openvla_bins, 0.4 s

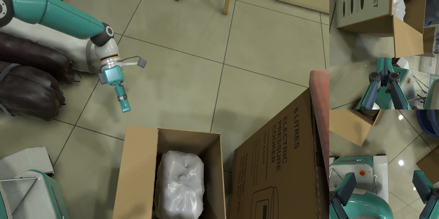R -52 261 332, -10 47 87, 49 79 -37, 96. L -125 -7 727, 28 94 19, 5 18 -98, 0. Camera 965, 10 -47 -87

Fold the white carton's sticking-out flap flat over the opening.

128 128 128 128 128 128 255 128 130 130 126 127 127 1
